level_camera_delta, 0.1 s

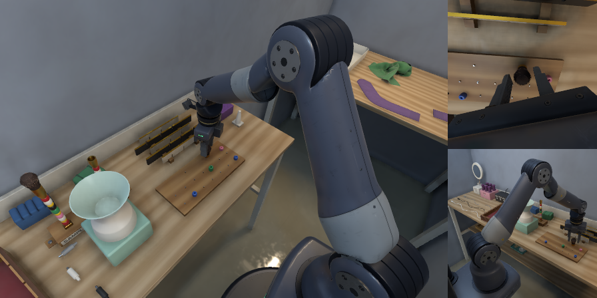R -7 604 559, 0 100 0, 33 0 94, 42. Base. Camera 659, 6 73 68, 100 -8 0

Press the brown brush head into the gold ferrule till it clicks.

R499509501500500500460 B500500500
